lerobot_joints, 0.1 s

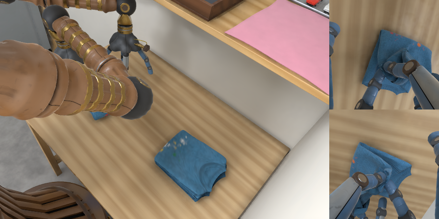R joints 0 43 -88 93 37 -98 32, 438 199 957, 9 -6 -99, 53 85 -1, 1, tips 0 -9 179, 115 0 177, 0 12 178, -116 0 177. L joints 45 47 -90 84 63 -88 97, 622 150 929, -20 -18 -96, -51 -82 26, 1, tips 0 12 179, 116 0 177, -1 -8 180, -116 0 177. Torso joints 589. Base. Camera 118 -548 1756, 47 41 -78, 73 -68 8
{"right_j1.pos": -0.1, "right_j2.pos": 42.7, "right_j3.pos": -87.5, "right_j4.pos": 93.4, "right_j5.pos": 37.5, "right_j6.pos": -97.9, "right_j7.pos": 32.2, "right_grip.pos": 1, "right_thumb_x.pos": 0.0, "right_thumb_y.pos": -8.6, "right_thumb_z.pos": 179.1, "right_index_x.pos": 115.4, "right_index_y.pos": -0.2, "right_index_z.pos": 177.2, "right_middle_x.pos": 0.0, "right_middle_y.pos": 12.1, "right_middle_z.pos": 178.2, "right_ring_x.pos": -115.7, "right_ring_y.pos": 0.0, "right_ring_z.pos": 176.7, "left_j1.pos": 44.8, "left_j2.pos": 47.3, "left_j3.pos": -90.1, "left_j4.pos": 83.7, "left_j5.pos": 62.9, "left_j6.pos": -87.6, "left_j7.pos": 97.4, "left_grip.pos": 0, "left_thumb_x.pos": 0.0, "left_thumb_y.pos": 12.5, "left_thumb_z.pos": 178.9, "left_index_x.pos": 115.7, "left_index_y.pos": 0.0, "left_index_z.pos": 177.2, "left_middle_x.pos": -0.7, "left_middle_y.pos": -7.7, "left_middle_z.pos": 179.6, "left_ring_x.pos": -115.8, "left_ring_y.pos": 0.0, "left_ring_z.pos": 176.6, "t1.pos": 589.4, "forward.pos": 0.0, "left.pos": 0.0, "turn_left.pos": 0.0}

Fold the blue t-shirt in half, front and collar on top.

{"right_j1.pos": -3.6, "right_j2.pos": 42.7, "right_j3.pos": -85.6, "right_j4.pos": 89.1, "right_j5.pos": 37.7, "right_j6.pos": -95.7, "right_j7.pos": 32.1, "right_grip.pos": 0, "right_thumb_x.pos": 0.0, "right_thumb_y.pos": 1.2, "right_thumb_z.pos": 173.6, "right_index_x.pos": 115.3, "right_index_y.pos": -0.2, "right_index_z.pos": 177.2, "right_middle_x.pos": -0.1, "right_middle_y.pos": -1.0, "right_middle_z.pos": 171.5, "right_ring_x.pos": -115.6, "right_ring_y.pos": 0.0, "right_ring_z.pos": 176.7, "left_j1.pos": 45.9, "left_j2.pos": 47.1, "left_j3.pos": -89.8, "left_j4.pos": 81.3, "left_j5.pos": 64.6, "left_j6.pos": -86.6, "left_j7.pos": 93.8, "left_grip.pos": 0, "left_thumb_x.pos": 0.0, "left_thumb_y.pos": 2.8, "left_thumb_z.pos": 173.7, "left_index_x.pos": 115.9, "left_index_y.pos": 0.0, "left_index_z.pos": 176.4, "left_middle_x.pos": 0.2, "left_middle_y.pos": 8.0, "left_middle_z.pos": 169.9, "left_ring_x.pos": -115.5, "left_ring_y.pos": 0.0, "left_ring_z.pos": 176.8, "t1.pos": 589.6, "forward.pos": 0.1, "left.pos": 0.0, "turn_left.pos": 0.0}
